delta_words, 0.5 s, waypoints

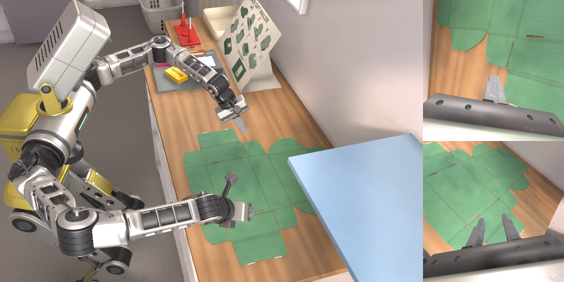R 105 901 638, 49 72 49, 87 -35 -35, 37. L 134 968 1058, 46 88 -10, -87 44 -22, 0. Base. Camera 1817, 1 70 71, 100 -2 0

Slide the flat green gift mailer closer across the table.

R right 68 down 35 near 7 tipaway 14 cw 26 tipleft 1 close 15 L tipaway 0 open 1 B500500500
